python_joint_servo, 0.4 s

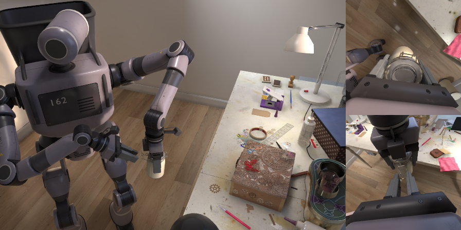R joints 55 4 -62 104 -129 65 8, 397 160 199, 22 77 -60, 96 -27 0, 20. L joints -51 142 38 110 -66 59 125, 421 239 153, 1 -1 -100, 96 -28 1, 72. Torso joints 341. Camera 1210 -53 995, -73 34 -59, 42 91 0
right.servo_j([0.966, 0.075, -1.091, 1.806, -2.260, 1.131, 0.142])
right.gripper.move(0.020)
left.servo_j([-0.887, 2.477, 0.672, 1.915, -1.159, 1.028, 2.185])
left.gripper.move(0.072)
torso.move(0.341)

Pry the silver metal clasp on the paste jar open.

right.servo_j([0.967, 0.078, -1.090, 1.809, -2.255, 1.126, 0.135])
right.gripper.move(0.060)
left.servo_j([-0.885, 2.482, 0.673, 1.916, -1.158, 1.030, 2.191])
left.gripper.move(0.062)
